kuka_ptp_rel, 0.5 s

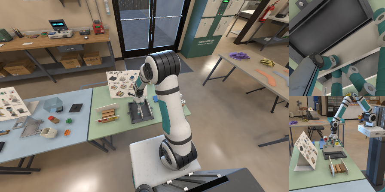R joints -9 32 116 -1 30 101, 534 76 112, 4 0 -100, -1 -100 0, 1, tips 0 -8 146, 89 -29 145, 6 7 147, -5 7 147, -100 -32 140. Torso joints 718. Base. Camera 16 168 879, 61 -16 -77, -26 -97 0

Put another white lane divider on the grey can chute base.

PTP_REL {A1 -0.27, A2 1.39, A3 -0.69, A4 -1.04, A5 -0.40, A6 1.20}
GRIP(7.3)
